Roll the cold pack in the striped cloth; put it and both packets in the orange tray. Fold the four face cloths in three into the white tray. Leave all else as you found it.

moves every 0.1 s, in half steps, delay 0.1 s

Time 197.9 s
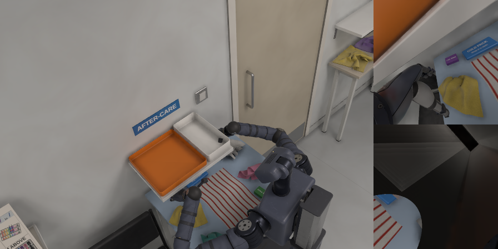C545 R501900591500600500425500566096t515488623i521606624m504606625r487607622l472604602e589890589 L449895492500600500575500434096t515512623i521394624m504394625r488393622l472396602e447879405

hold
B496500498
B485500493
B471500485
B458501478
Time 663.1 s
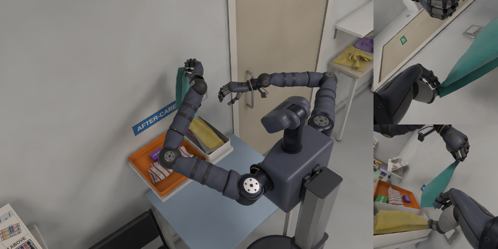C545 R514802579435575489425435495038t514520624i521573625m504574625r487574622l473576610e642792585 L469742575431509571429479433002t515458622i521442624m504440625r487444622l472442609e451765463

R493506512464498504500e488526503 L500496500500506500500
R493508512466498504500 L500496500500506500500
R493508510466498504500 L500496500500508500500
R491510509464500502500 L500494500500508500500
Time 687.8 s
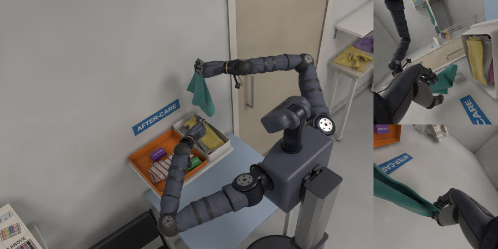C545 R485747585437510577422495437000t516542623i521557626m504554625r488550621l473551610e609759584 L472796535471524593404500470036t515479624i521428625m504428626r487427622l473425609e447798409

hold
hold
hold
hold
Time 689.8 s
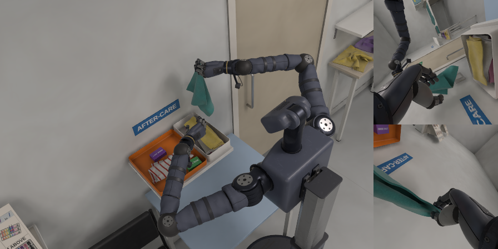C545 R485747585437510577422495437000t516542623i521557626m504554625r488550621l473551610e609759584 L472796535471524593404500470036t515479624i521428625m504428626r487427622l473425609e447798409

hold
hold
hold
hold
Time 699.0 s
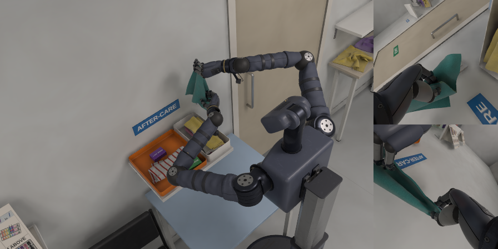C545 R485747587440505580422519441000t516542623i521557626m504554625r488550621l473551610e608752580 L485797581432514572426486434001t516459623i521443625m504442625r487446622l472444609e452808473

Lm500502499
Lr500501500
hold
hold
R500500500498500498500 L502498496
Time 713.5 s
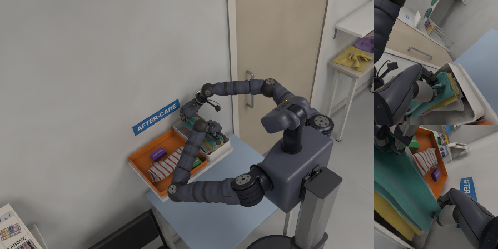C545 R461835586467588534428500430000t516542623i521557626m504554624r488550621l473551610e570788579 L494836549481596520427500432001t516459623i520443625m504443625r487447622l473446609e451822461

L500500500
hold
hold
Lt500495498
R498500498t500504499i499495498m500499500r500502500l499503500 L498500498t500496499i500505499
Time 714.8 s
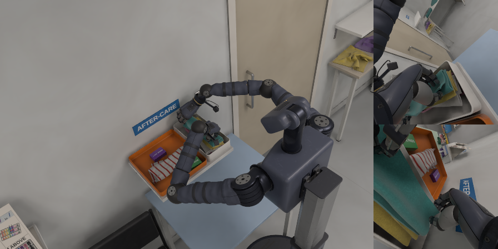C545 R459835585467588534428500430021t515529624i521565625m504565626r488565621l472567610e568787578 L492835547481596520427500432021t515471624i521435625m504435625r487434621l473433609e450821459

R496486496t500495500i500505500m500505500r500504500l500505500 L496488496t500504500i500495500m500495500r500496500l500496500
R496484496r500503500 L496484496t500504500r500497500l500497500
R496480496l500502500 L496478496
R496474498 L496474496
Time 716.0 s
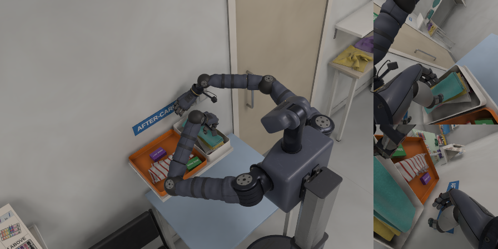C545 R458816584467588534428500430032t515523624i521570625m504570626r488571621l472573610e567779576 L491817546481596520427500432032t515477624i521430625m504430625r487429622l473427609e449812463

R500488500 L500488500
L500496500
hold
hold
R506498500500502500500t500499500i500501500m500501500r500501500l500501500 L500498498i500499500m500499500r500499500l499499500
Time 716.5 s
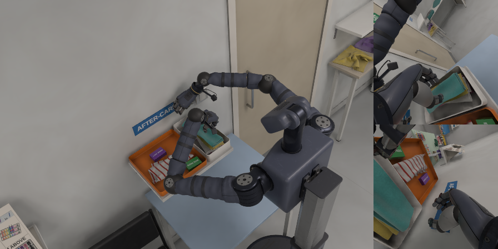C545 R458814584467588534428500430032t515523624i521570625m504570626r488571621l472573610e566777576 L491815546481596520427500432032t515477624i521430625m504430625r487429622l473427609e449810464

R514496503498504502500t500497500i500502500m500502500r500502500l500503500 L498496496498498500500t500502500i500497500m500498500r500497500l499497500
R526492506494506504500i500502500 L496494494496496500500m500498500
R538492508492508503500t500496500i500504500m500503500r500504500l500504500 L495490490496494500500t500504500i500496500m500496500r500496500l500496500
R547490511490510503500i500503500m500503500r500503500 L493486488494492500500
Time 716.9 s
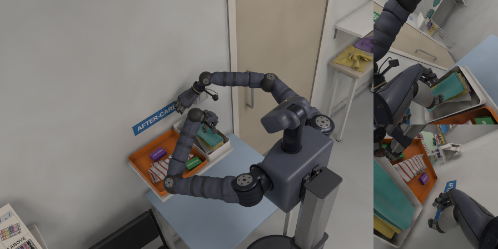C545 R460813584467589533426498432036t515521624i521572625m504572626r487573621l472575610e570777578 L490814545481596519428499431036t515478624i521427625m504428625r487427622l472425609e448810464

R553490511490512503500t500497500i500503500m500504500r500503500l500503500 L493486488494492500500t500504500i500497500m500496500r500497500l500497500
R555492512490514503500t500497500i500502500r500502500e563488524 L493486486494490498500t500503500i500498500r500498500l500497500
R553494511488514503500t500496500i500503500m500503500r500503500l500503500e561490520 L491486483492490497500t500504500i500497500m500497500r500497500l500497500
R554494509488512503500i500503500m500503500r500503500e561494518 L491484485492492499500i500497500m500497500r500497500l500497500
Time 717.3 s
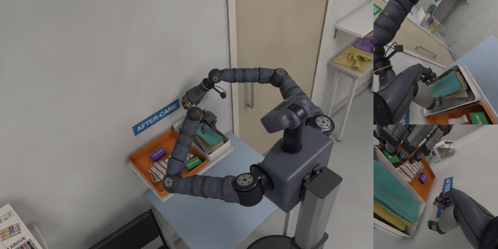C545 R471812587468590529421491440044t515518624i521576625m504576626r487576621l472579610e583775584 L488811542481597513432497426044t515483624i521424625m504423625r487423622l472421609e447807463

R554496509488512503500t500497500i500503500m500503500r500504500l500503499e559498516 L491484485494492500500t500504500i500496500m500497500r500496500l500497500
R554496509488512503500t500497500i500503500m500503500l500503500e561496512 L491486485494492500500t500504500i500496500m500496500r500496500l500496500
R556498510490512503500t501497500i500503500m500503500r500503500l500504500 L491486485492492499500t500504500i500497500r500497500
R554498509490512503500t501496500i500504500m500503500r500503500l500503500 L491484485494490498500t500504500i500497500m500496500r500497500l500497500
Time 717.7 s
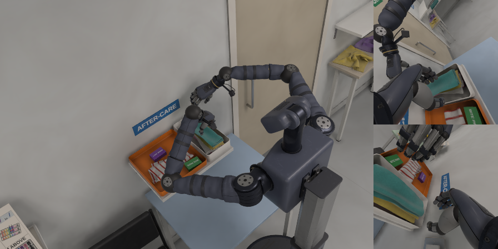C545 R483811589468592524416484449051t514514624i521580625m504580626r487581621l472582609e596774587 L486808539481598507437494422052t515487624i521419625m504419625r487419622l472416609e447804462

R554498509488512503500m500503500r500503500l500502500 L491486485494490498500i500497500m500497500r500497500l500497500
R554498507488514505500t500496500i500504500m500504500r500504500l500503500 L491486485494492500500t500504500i500496500m500496500r500496500l500497500
R554498507488514505500l500503500 L491486485492492499500l500497500
R556500508488512505500t500496500i500504500m500504500r500504500l500503500 L491486485492492499500t501504500i500496500m500496500r500496500
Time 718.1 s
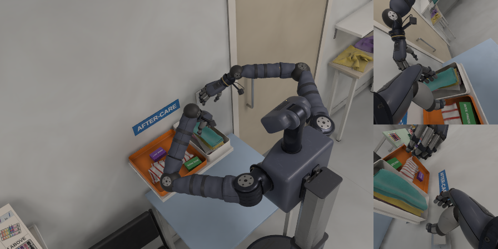C545 R495810591467592520412477459059t515510624i521584625m504584626r487584621l472587609e610775589 L484805535482598501443491419061t514491624i521415625m504415625r487415622l472412609e446802461

R556502508490512505500i500503500r500503500l500503499 L491486485494492500500l500498499
R556504508490512507500t500496500i500504500m500504500r500504500l500503499e563510494 L491484485494490498500t500504500i500496500m500496500r500496500l500497499
R554506507488512507500t500496500i500503500r500503500l500503499e563512492 L491486485492490497500i500497500r500497500l500496498
R554510505488512507500t500495500i500504500m500504500r500504500l500505498e565512488 L491486485492492499500t500504500i500496500m500496500r500496500l500494498
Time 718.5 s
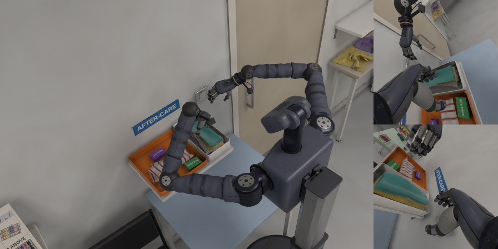C545 R507811593464592515410469470068t515506624i521588626m504588626r487589621l473589609e624778589 L482802532484599495448487416069t515495624i521411625m504411625r487410622l473411609e446799461

R554514505488512507500i500503500r500503500 L491486485494492500500t500503500i500497500
R556518506487512509500t500496500i500504500m501504500r500504500l500504498 L491486485494492500500t500505500i500496500m500496500r500496500l499495498e495482488
R556522506487512509500t500496500i500504500m501504500r500504500l499505498 L491486485494492500500l499497499e495476486
R556524506487512509500t500496500i500504500m500505500r500504500l499506498 L491484485494490500500t500504500i500496500m500496500r500496500l499496498e495476486
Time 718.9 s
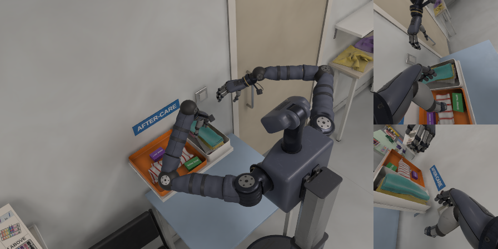C545 R518814594459591510410461482077t515501624i521593626m504593626r487593622l473592608e638782586 L480799528485598489453483413078t515500624i521406626m504406625r487406622l473406607e445795459

R554526503487512509500t500497500i500504500r500504500l499505498 L489484483492490497500t500503500i500496500m500496500r500496500l500496498e495474482
R554530503487512509500t500496500i500504500m500504500r500504500l500504498 L489488483492492497500t500504500i500496500m500496500r500496500l500496498e497476486
R554532503487512509500t500496500i500504500m500504500r500504500l500503498 L491486485494492500500t500503500i500497500m500496500r500496500l499495498e497478486
R556534504489512509500t500496500i500503500m500504500r500504500l500503498 L491486485494492500500t500503500i500497500m500496500r500496500l499495498e497476484
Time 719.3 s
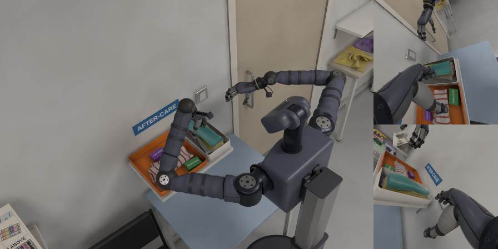C545 R530819595453588506412454494088t515495624i521599626m504598626r487599622l472599605e652787580 L478796525487598483459479411089t515505624i521401626m504401625r487401622l473403606e444790456

R556536504489512509500t500496500i500503500m500504500r500504500l499504498 L491486485494492498500t500503500i500497500m500496500r501496500l499496498e499474486
R554536501487512509500i500502499m500504499r500503500l499505497 L491486485494492498500t500503500i500497500m500497500r501497500l500497498e499478486
R552534501488512507500t500497499i500503499m500504499r500504500l499505497 L491486485494492500500t500503499i500498499m500497500r500497500l500497498e499480486
R544530501490510507500 L493488488494492500500e501478490
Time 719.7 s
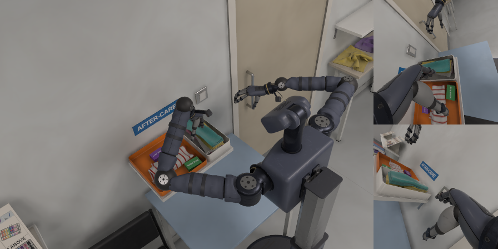C545 R542827596447585503415447507096t515491624i521602626m504603626r487604622l472601604e664792573 L476793521489597478464475410096t515509624i521397625m504397625r488396622l472398604e444785453

R534526500494506506500m500502500 L493492492496494500500i500498500m500498500r500498500e501482490
R524518502496504504500t500499500 L494494494498496500500t501501500l499496498
R514512501496504502500 L496496496498498500500
R506506500
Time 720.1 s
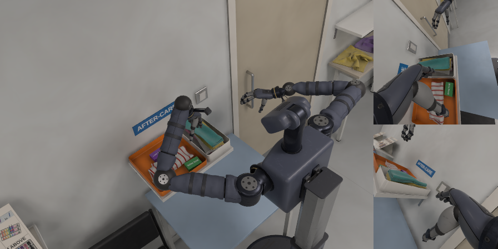C545 R550832596444583501418444515096t515488623i522605624m504606625r487607622l472601604e670794567 L475791519491596474468473409096t515512623i521395624m503394626r488393622l472398604e444781450

hold
Li500498499
hold
hold
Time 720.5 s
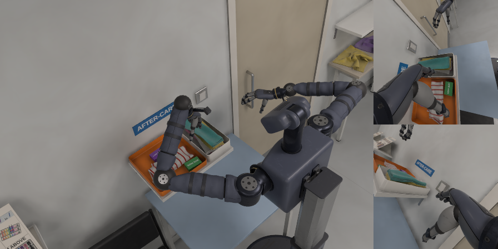C545 R551833596444583501419444516096t515488623i522606624m504607625r487607622l472601604e671794566 L475790519491596474469472409096t515512623i521397625m503394626r488393622l472395602e444781450

hold
hold
hold
hold
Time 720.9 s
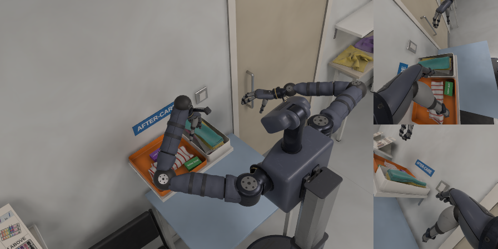C545 R551833596444583501419444516096t515488623i522605624m504607625r487607622l472601604e671794566 L475790519491596474469472409096t516512623i521399626m503394626r488393622l472395602e444781450

hold
hold
hold
hold
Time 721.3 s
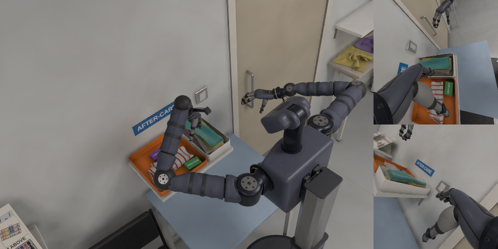C545 R551833596444583501419444516096t515488623i522606624m504607625r487607622l472601604e671794566 L475790519491596474469472409096t516512623i521399626m503394626r488393622l472395602e444781450

done
